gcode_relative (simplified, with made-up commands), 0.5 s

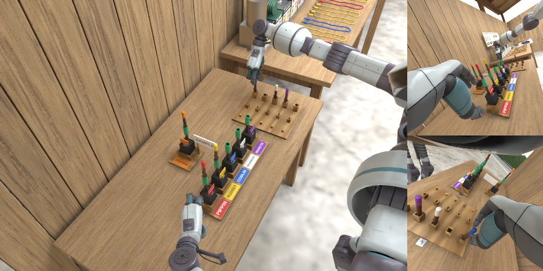R 784 -513 126, 0 0 -100, -6 100 0, 13, tips 22 34 153, 23 81 155, 9 54 93. L 540 319 214, 22 -52 -83, -59 60 -54, 68, tips 21 -14 153, 30 -102 155, 6 -102 155. Base. Camera 150 735 1242, 42 -52 -74, -82 -57 -7

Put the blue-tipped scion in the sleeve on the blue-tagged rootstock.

T1 G91 G1 X0.0 Y0.2 Z-9.2 A0.0 B0.0 C0.0 S3.0
T1 M100 (thumb) -0.7 5.6 0.0
T1 M100 (index) 0.0 -6.7 0.1
T2 G91 G1 X0.0 Y0.0 Z0.0 A0.0 B0.0 C0.0 S68.5
